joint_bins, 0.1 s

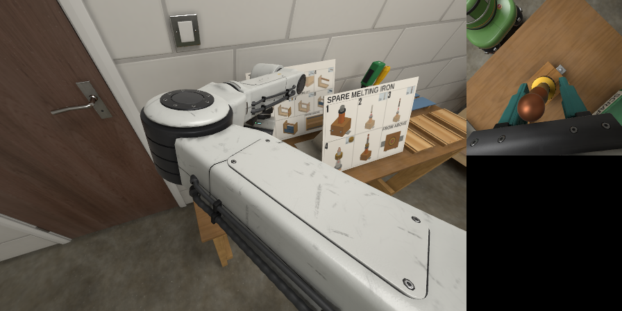R joints -29 87 101 95 83 101 153, 820 -52 132, -31 26 -91, 64 77 0, 47. Torso joints 441. Base. Head -25 50. Camera 512 163 558, 58 -27 -77, -42 -91 0

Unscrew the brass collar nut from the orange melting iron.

128 129 129 128 128 127 133 55 128 128 128 128 128 128
